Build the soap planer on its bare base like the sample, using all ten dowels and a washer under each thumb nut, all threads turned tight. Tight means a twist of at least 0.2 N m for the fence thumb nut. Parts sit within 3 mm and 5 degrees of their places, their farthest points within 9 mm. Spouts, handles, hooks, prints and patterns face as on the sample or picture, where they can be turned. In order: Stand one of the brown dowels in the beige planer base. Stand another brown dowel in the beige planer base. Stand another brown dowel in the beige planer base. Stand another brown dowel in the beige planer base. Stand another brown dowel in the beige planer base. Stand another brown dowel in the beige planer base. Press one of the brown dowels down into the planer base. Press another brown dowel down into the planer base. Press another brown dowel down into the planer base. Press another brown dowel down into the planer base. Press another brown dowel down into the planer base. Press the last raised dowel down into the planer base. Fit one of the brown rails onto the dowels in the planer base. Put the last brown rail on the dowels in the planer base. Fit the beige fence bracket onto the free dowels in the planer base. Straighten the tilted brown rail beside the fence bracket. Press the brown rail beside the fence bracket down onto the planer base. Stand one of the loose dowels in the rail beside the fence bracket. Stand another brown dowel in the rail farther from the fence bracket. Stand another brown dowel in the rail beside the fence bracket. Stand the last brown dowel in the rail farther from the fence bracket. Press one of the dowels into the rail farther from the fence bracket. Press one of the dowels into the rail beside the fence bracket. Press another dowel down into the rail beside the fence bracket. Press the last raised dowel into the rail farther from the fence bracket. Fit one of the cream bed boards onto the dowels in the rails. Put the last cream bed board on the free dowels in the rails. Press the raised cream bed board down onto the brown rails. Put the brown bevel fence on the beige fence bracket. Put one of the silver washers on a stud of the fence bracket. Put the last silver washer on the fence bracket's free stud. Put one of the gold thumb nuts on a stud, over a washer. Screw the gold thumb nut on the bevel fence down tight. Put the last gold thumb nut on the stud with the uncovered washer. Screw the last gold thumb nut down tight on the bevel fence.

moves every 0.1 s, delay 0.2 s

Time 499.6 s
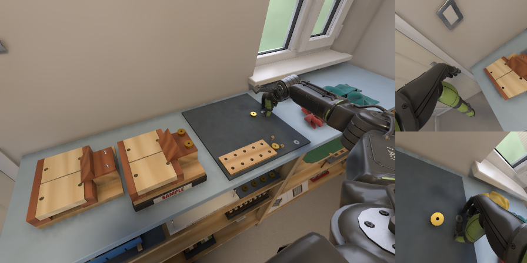C543 R578627417501600500505500600018t517524606i517570608m506543574r490540566l479539560e596567320 L376548294501600500545500411096t515512623i521394624m504394625r487393622l472396602e372539208

hold
hold
Rt500505500i500496501
hold
Rt501504500i501495500
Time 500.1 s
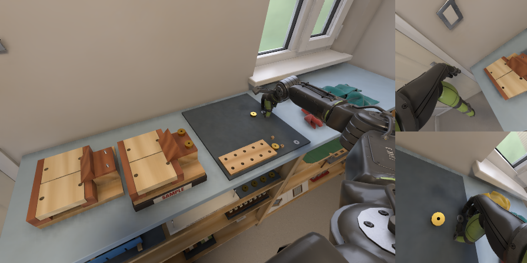C543 R578628417500600500505500600017t517525606i517569607m506543574r490540566l479539560e596567320 L376548294501600500545500411096t515512623i521394624m504394625r487393622l472396602e372539208

R500500499t501502500i501495500
Ri500495500
Rt500502500i500495500
Rt500503500i500496500
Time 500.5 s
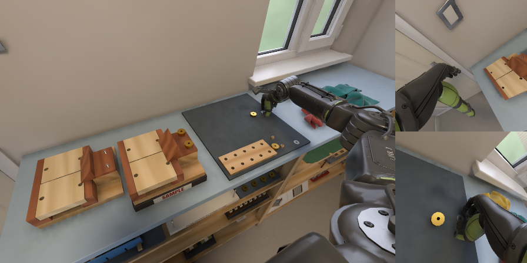C543 R578628417501600500505500600009t518529606i518563607m506543574r490540566l479539560e596567320 L376548294501600500545500411096t515512623i521394624m504394625r487393622l472396602e372539208

Rt500503500i501496501
Rt500501500i500500501
Rt500501499i500498499m500500499r500500499l500500499
Rt500503498i500497498m500500497r500500497l500500497
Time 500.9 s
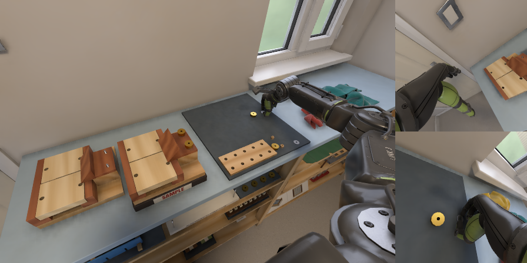C543 R578628418500600500505500600006t518531607i518561608m506543574r490540566l479539560e596567320 L376548294501600500545500411096t515512623i521394624m504394625r487393622l472396602e372539208

hold
Rt500504498i501495498m500500497r500500497l501500497
Rm500500497r500500497l501501498
Rm500500497l501501498
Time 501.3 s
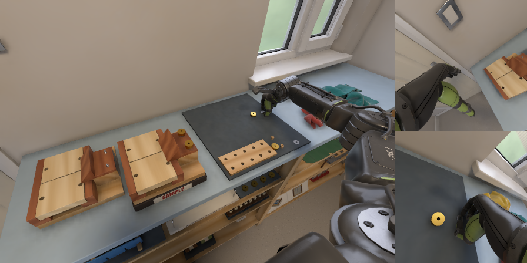C543 R578628418501600500505500600006t518531607i518561608m506543571r490540563l479539556e596567320 L376548294501600500545500411096t515512623i521394624m504394625r487393622l472396602e372539208

Rm500500497r500500497l500500498
hold
R500498499m500500497r500501498l500501498
R500495499
R498489498
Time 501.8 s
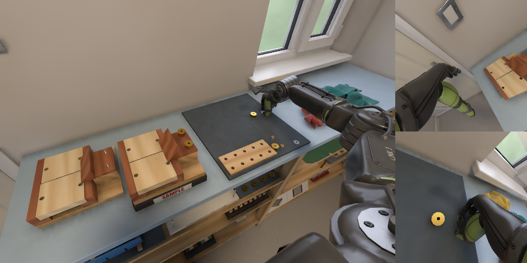C543 R578628418501600500505500600006t518531607i518561608m506543567r490540560l479539554e596567320 L375548294501600500545500411096t515512623i521394624m504394625r487393622l472396602e372539208

R494481496m500501499r500501499l500501499
R486476492501498500500
R476476487500497500500t500503498i501495498
R466478483500497500500t500502499i500496499m500500501l500499501
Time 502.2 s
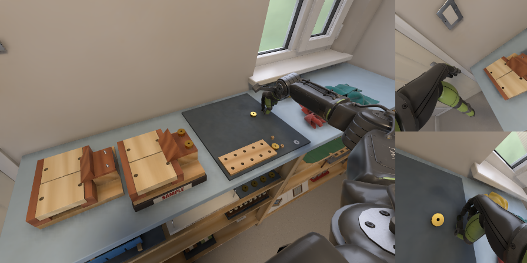C543 R576623416501600500505500600006t518531607i518561608m506544565r490541558l479541552e597565319 L376548294501600500545500411096t515512623i521394624m504394625r487393622l472396602e372539208

R458480480500496500500m500500502r500500501l500499502e503492499
R456482478500496500500
R454483477500495500500i501496498m500500502r500500502
R454485476500495500500t500503498m500500501r499500501
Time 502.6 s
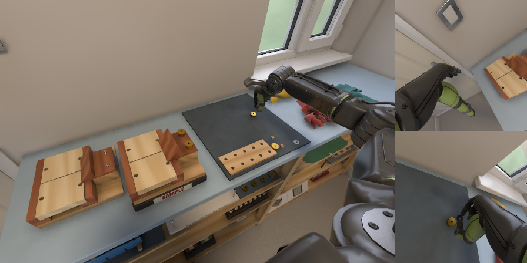C543 R560614409501600500500500600006t518531607i518561609m506544566r490542559l478541553e599562318 L376548294501600500545500411096t515512623i521394624m504394625r487393622l472396602e372539208

R454486477499495501500i501495497r499500500
R454485477499496501500m500500499r500501499l500500499
R453485477500496500500m500500498r500501498
R454485477500495500500e484498512
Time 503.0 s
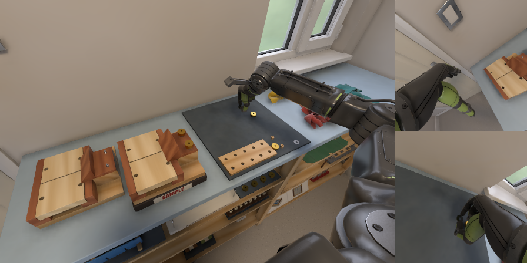C543 R541608399500600500493500600006t518531607i518561608m506544567r490541560l478541554e596562321 L376548294501600500545500411096t515512623i521394624m504394625r487393622l472396602e372539208

R454486477500495500500l501501499e482497513
R454486477499495500500
R454486477499495500500
R455485477500495500500
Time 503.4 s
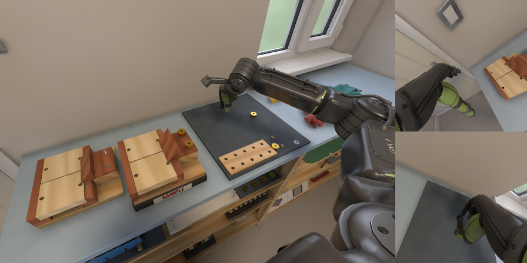C543 R521602390501600500486500599006t518531607i518561608m506544565r490542558l478541553e589562326 L376548294501600500545500411096t515512623i521394624m504394625r487393622l472396602e372539208

R455485477500496500500t500502498i501496498
R455485477500496500500t500502499m500500501r500500501l500499501
R454486477500495500500r500499501e467494513
R454486477500495500500m500500502r500499502l500499502
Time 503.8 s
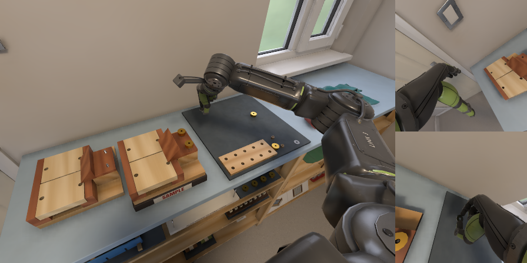C543 R501596380501600500480500598006t518531607i518561608m506544565r490542558l479541552e576562332 L376548294501600500545500411096t515512623i521394624m504394625r487393622l472396602e372539208

R454487477500496501500
R454490477500496501500 L501499499
R454493477500495500500
R454497477500495500500
